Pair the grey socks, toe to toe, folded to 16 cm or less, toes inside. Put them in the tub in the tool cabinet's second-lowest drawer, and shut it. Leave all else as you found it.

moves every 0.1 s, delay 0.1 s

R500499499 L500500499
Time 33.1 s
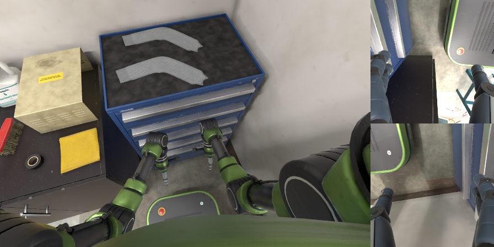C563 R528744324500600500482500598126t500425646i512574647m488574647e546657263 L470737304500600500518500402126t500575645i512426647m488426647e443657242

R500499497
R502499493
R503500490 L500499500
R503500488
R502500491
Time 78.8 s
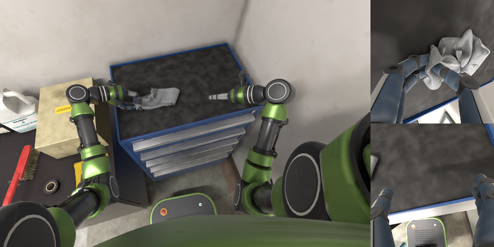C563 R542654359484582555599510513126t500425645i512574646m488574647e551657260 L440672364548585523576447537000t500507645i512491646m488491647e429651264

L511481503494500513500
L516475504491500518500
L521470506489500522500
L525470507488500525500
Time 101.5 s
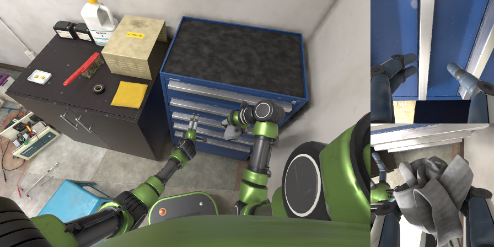C563 R551682335504599513596500472024t500480646i512521647m488521646e547657244 L511715365524508597498600492050t500534646i512467646m488467646e452655249

R499524499e500526500 L499524499e500526500
R500525499e500526500 L499525499e500526500
R500525499e500526500 L499525499e500526500
R500524499e500526500 L500524500e500526500
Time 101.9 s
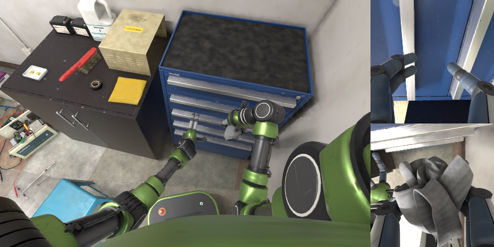C563 R551682335504599513596500472024t500480646i512521647m488521646e547657244 L511714365524509597498600492050t500534646i512467646m488467646e452655249

R499525499e500526500 L500525499e500526500
R499524499e500526500 L500525499e500526500
R499524499e500526500 L500525499e500526500
R500525499e500526500 L500526499e500526501
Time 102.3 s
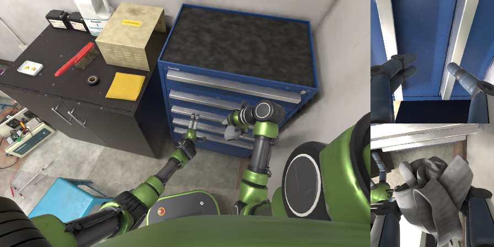C563 R551682335504599513596500472024t500480646i512521647m488521646e547657244 L511714365524509597498600492050t500534646i512467646m488467646e452655249

R500526500e500526500 L499526499e500526500
R500525500e500526500 L499525499e500526500
R500524499e500526500 L499524500e500526500
R499525499e500526500 L500525500e500526500
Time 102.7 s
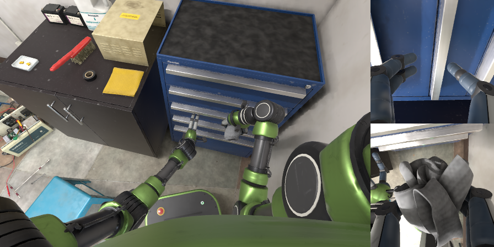C563 R551682335504599513596500472024t500480646i512521647m488521646e547657244 L511715365524509597498600492050t500534646i512467646m488467646e452655250

R499525499e500526500 L500525499e500526500
R499526499e500526500 L500525499e500526500
R500524499e500526500 L500524499e500526500
R500525499e500526500 L500525499e500526500
